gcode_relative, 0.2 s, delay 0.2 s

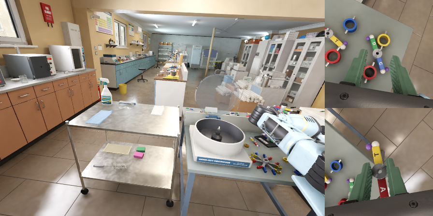R 525 -301 154, 23 -11 -97, -47 -88 -1, 23. L 484 -115 117, 21 -58 -79, -93 -36 1, 36. Base. Camera -294 649 618, 89 21 -40, 25 -97 6

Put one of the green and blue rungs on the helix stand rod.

T1 G91 G1 X0.0 Y0.0 Z0.0 A0.0 B0.0 C0.0 S0.0
T2 G91 G1 X0.5 Y-4.3 Z-5.9 A-0.2 B-0.4 C1.1 S36.3
